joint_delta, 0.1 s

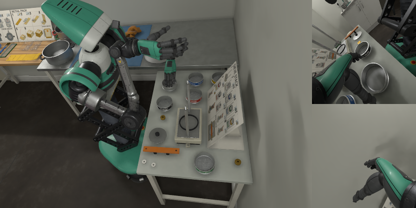R joints 71 13 -10 126 7 -92 106, 524 -155 676, 78 63 7, 63 -78 4, 96, tips 15 -12 123, 21 106 124, 4 106 125, -13 107 122, -28 104 102. L joints 7 44 -4 116 79 -89 -65, 371 221 82, 0 0 -100, -1 100 0, 96, tips 15 24 116, 21 -118 117, 4 -118 118, -13 -119 114, -28 -116 94. Torso joints 232. Base. Camera 665 -812 1113, -25 60 -76, 97 21 -16

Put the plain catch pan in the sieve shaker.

R500500500500500500500500 L468500505495491521473500t500500499i500501500m500501500r500500500l500500500 B500500500
